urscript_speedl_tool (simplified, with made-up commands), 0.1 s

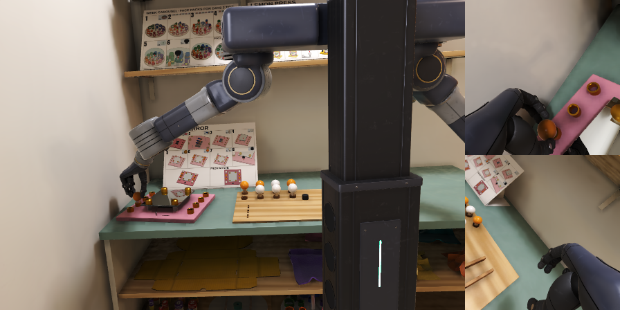R 530 206 1263, -5 99 13, -33 -14 93, 50, tips 15 14 124, 24 79 126, 6 79 125, -10 41 66, -22 39 60. L -384 397 1305, 0 100 1, 89 1 -47, 31, tips 14 -22 124, 24 -68 125, 6 -68 125, -10 -43 56, -22 -42 51. Base. Camera 460, -1 20 98, 100 6 0

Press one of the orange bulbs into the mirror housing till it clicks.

right: speedl(in_tool([0.000, 0.000, 0.000, 0.00, 0.00, 0.00]), a=5)
right: rq_move(122)
right: set_thumb([0.000, 0.000, 0.000])
right: set_index([0.000, 0.000, 0.000])
right: set_middle([0.000, 0.000, 0.000])
right: set_ring([0.000, 0.000, 0.000])
right: set_little([0.000, 0.000, 0.000])
left: speedl(in_tool([0.024, 0.026, -0.081, -0.01, 0.00, 0.13]), a=5)
left: rq_move(167)
left: set_thumb([-0.004, 0.021, 0.001])
left: set_index([-0.001, -0.023, 0.000])
left: set_middle([0.000, -0.016, 0.001])
left: set_ring([0.000, 0.000, 0.000])
left: set_little([0.000, 0.000, 0.000])
set_base([0.000, 0.000, 0.00])
